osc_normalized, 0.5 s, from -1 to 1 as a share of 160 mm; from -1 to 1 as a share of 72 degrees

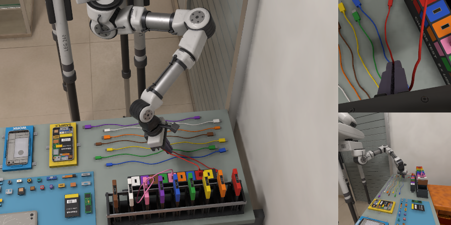R 681 101 83, 17 39 -91, 91 -41 0, 2. Base. Camera 1721 -283 1624, -60 22 -77, 31 95 3

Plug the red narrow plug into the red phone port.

[0.000, 0.064, 0.046, -0.089, 0.039, -0.015, 0.37, 0.000, 0.000, 0.000]
